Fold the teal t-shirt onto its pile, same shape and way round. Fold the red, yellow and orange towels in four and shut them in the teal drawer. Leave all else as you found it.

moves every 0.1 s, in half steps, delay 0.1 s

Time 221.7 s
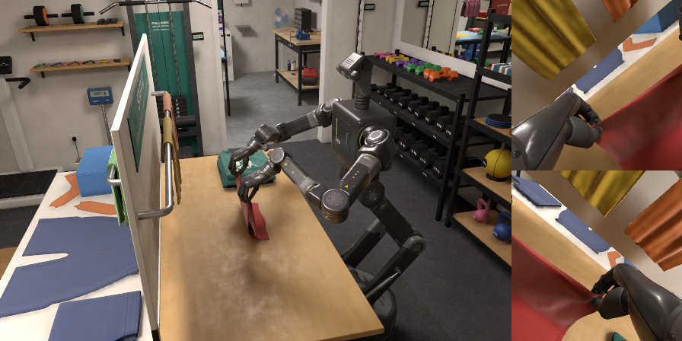C527 R472714667483599496404483476000t511541623i520555625m504557625r488551619l473551609e526695747 L485713609483598497597517516002t512459623i516441626m504443625r488448620l472447609e564690553

R472526496500502500500 L473528494500498502500
R472528496 L473528494500498502500
R473528494500502500500 L473528492500498500500
R475528495 L473528492500498500500
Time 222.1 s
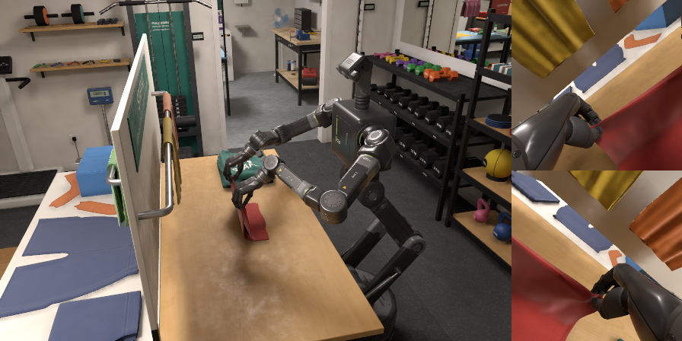C527 R466720665484599496404483477000t511541623i520555625m504557625r488551619l473551609e526697745 L478720608483598497597518518002t512459623i516441626m504443625r488448620l472447609e563692556

R475526495500502502500 L473528494
R475526495500502502500 L475528495500498502500
R475526495 L475526495500496502500
R477526495500502500500 L475526495
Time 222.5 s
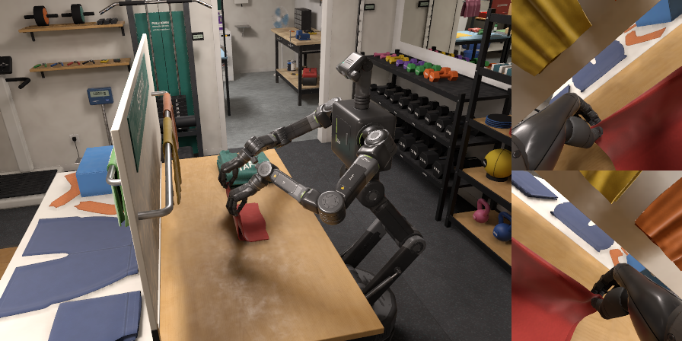C527 R460727664483598496404483478000t511541623i520555625m504557625r488551619l473551609e526699742 L472726607483598497597518519002t512459623i516441626m504443625r488448620l472447609e562694558

R476524497 L477526495500498500500
R477524495500502502500 L477526495
R478524496 L478524496e492502511
R480524496 L479524494500500502500e494502509
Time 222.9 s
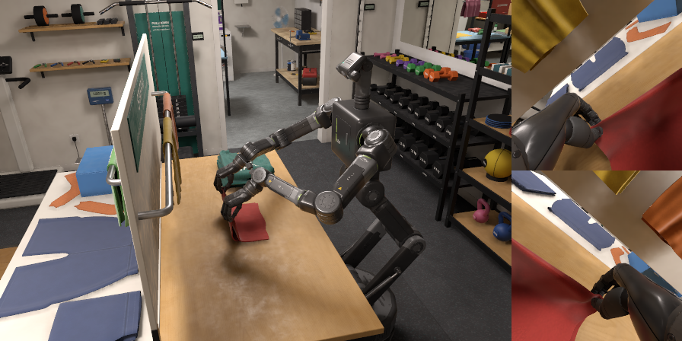C527 R454732663483598496404482480000t511541623i520555625m504557625r488551619l473551609e526700739 L467732606483599496596517520002t512459623i516442626m504443625r488448620l472447609e560696562

R480524496500500502500 L478524496e494504511
R480524498 L480524496500500502500
R480522498500500502500 L480522496
R480520496 L481522494500500502500
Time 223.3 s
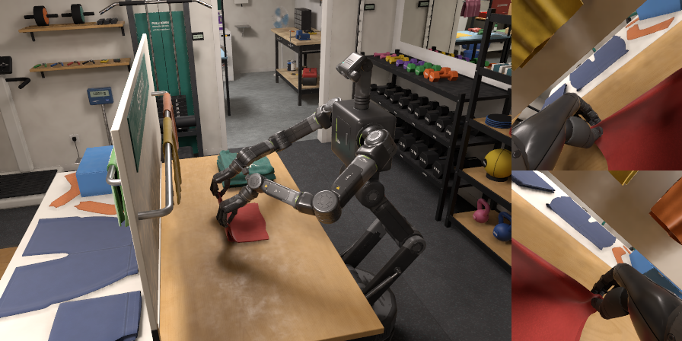C527 R450738662482598496404482480000t511541623i520555625m504557625r488551619l473551609e525702736 L462738605482598496596518520002t512459623i516442626m504443625r488448620l472447609e559697564

R482522496500500502500 L482522496
R484520499 L484520497500500502500
R484520499500500502500 L484518497
R484518497 L485518495500498502500
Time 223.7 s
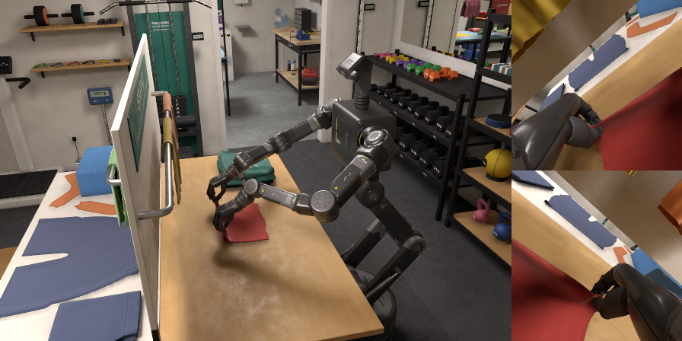C527 R445743661481598496404481480000t511541623i520555625m504557625r488551619l473551609e525703733 L458743604481598496596519520002t512459623i516442626m504443625r488448620l472447609e558698567

R486518497500500502500 L487518495
R486516497e496496489 L487518495500500502500
R488516498 L486516497
R488512498 L488514498500500502500
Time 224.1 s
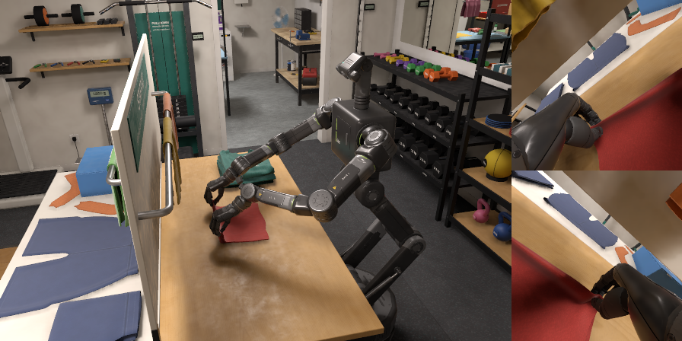C527 R442747660480598496404480480000t511541623i520555625m504557625r488551619l473551609e525703730 L454747603481598496596520520002t512459623i516442626m504443625r488448620l472447609e556699570

R490512498500500502500 L490514498
R490512500 L490514498500500502500
R492512500 L490510498
R494506499 L496506499
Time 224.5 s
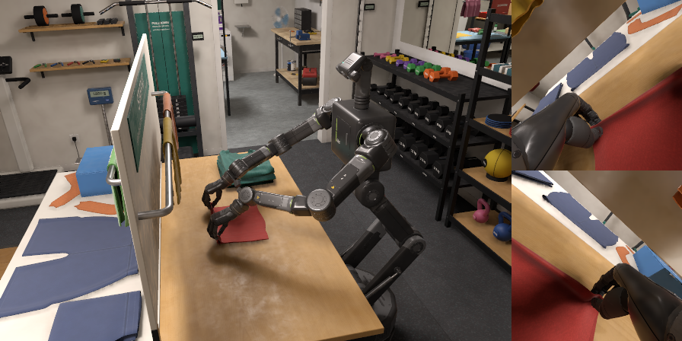C527 R439751660480598496404479480000t511541623i520555625m504557625r488551619l473551609e525703727 L451751602480598496596521520002t512459623i516442626m504443625r488448620l472447609e555700572

L500500498
hold
hold
hold
R500500502501500496500 L500500500501500496500
